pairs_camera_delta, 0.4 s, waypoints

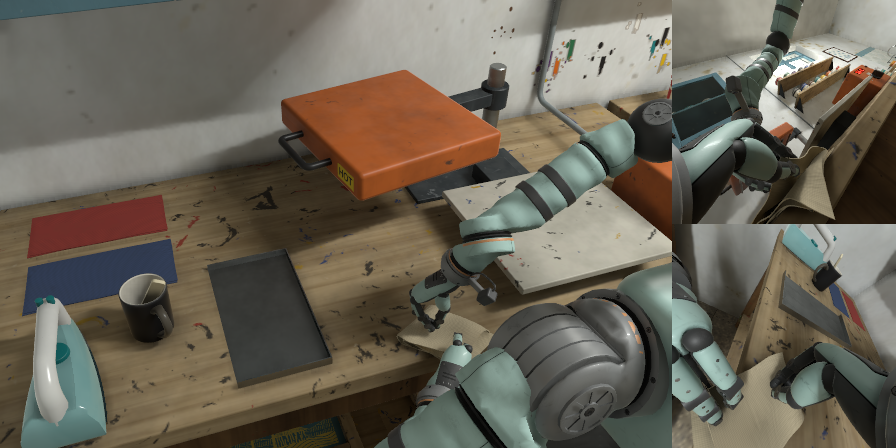R 165 171 1077, 18 80 57, -96 2 27, 0, tips 11 35 104, 19 41 105, 3 41 105. L 208 207 1040, 27 -11 96, -21 96 17, 0, tips 13 -32 106, 18 -43 106, 3 -41 106. Camera 832, -1 -79 -61

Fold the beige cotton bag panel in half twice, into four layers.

R: position x=+14 y=+8 z=-2 thumb thumb_x=+1 thumb_y=+3 thumb_z=-1 index index_x=+0 index_y=-1 index_z=+0 middle middle_x=+0 middle_y=+0 middle_z=-1 | L: position x=+3 y=+4 z=+1 rotation rx=+0.2 ry=+1.0 rz=+0.9 thumb thumb_x=+0 thumb_y=-12 thumb_z=-4 index index_x=-1 index_y=+8 index_z=-3 middle middle_x=+1 middle_y=+5 middle_z=-3
